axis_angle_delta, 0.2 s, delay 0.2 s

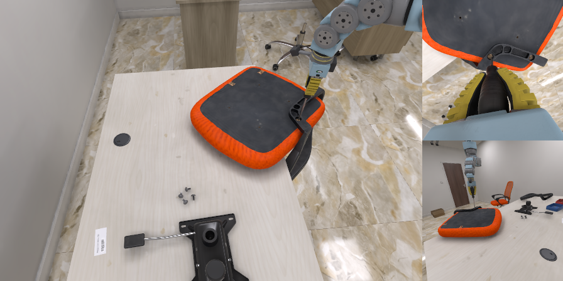R 782 -66 247, 2 -7 -100, 22 -97 7, 17. Base. Camera 771 720 854, 28 -56 -78, -90 -44 -2

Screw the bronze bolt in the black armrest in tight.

position: 0.1 -0.1 0.1; rotation: 0.00 0.00 -1.00 6.5; gripper: 0.4
base: 0.0 0.0 0.0
